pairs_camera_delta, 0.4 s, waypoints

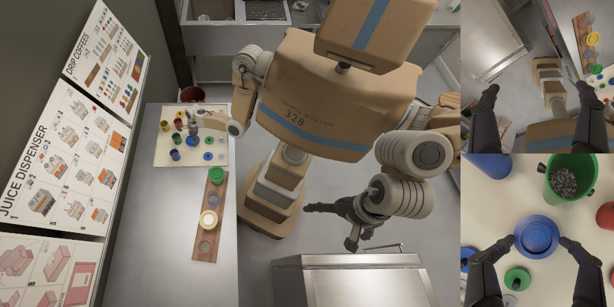R -224 -87 1295, -16 51 84, -37 -82 43, 74, tips 0 -45 146, 0 45 147. L 270 176 558, 0 46 89, -88 -42 22, 126, tips 0 75 146, 0 -74 147. Base. Camera 1134, 0 -46 -89

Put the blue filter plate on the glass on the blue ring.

R: position x=+0 y=+0 z=+1 grip=-14 thumb thumb_x=+0 thumb_y=+8 thumb_z=+0 index index_x=+0 index_y=-8 index_z=+0 | L: position x=+0 y=+0 z=+0 rotation rx=+0.0 ry=-0.1 rz=+0.0 | base forward=+0 left=+0 turn_left=+0.0
